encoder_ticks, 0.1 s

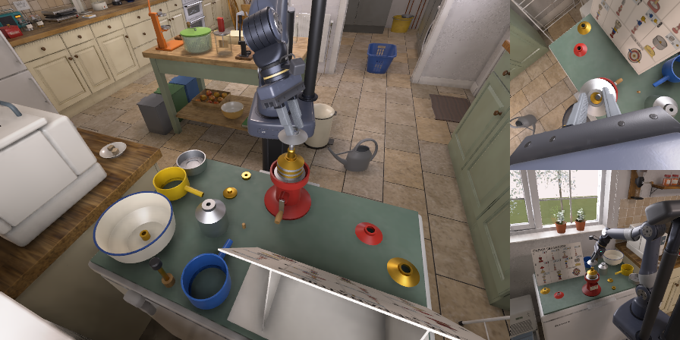R joints 0 14 95 25 58 114, 485 78 309, 25 36 -90, 82 -57 0, 29. Torso joints 580. Base. Camera 991 58 645, -71 -12 -69, -12 99 -5
2051,2207,3124,2331,2713,3342,29,580,0,0,2048

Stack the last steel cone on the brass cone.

2053,2209,3130,2332,2705,3337,0,580,0,0,2048
